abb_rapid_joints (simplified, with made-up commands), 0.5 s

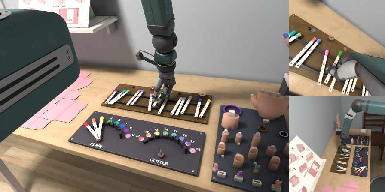R joints 11 76 86 13 5, 525 -70 831, -51 16 -84, 81 -23 -54, 0, tips 43 46 119, 20 46 120, 5 40 64. Torso joints 863. Base. Camera -45 -256 1273, 76 33 -56, 34 -93 -9
MoveAbsJ [10.7,75.8,86.2,13.5,5.4], v10, fine, tool0;
g_MoveTo 0.0;
Set_thumb [43.5,45.8,119.5];
Set_index [20.5,45.7,119.7];
Set_middle [5.1,39.8,64.1];
Set_torso [863.2];
Set_base [0.0,0.0,0.0];

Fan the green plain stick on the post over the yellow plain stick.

MoveAbsJ [8.2,68.7,98.7,9.2,7.0], v150, fine, tool0;
Set_thumb [41.9,46.1,119.8];
Set_index [20.5,45.8,119.7];
Set_middle [5.1,39.9,64.0];
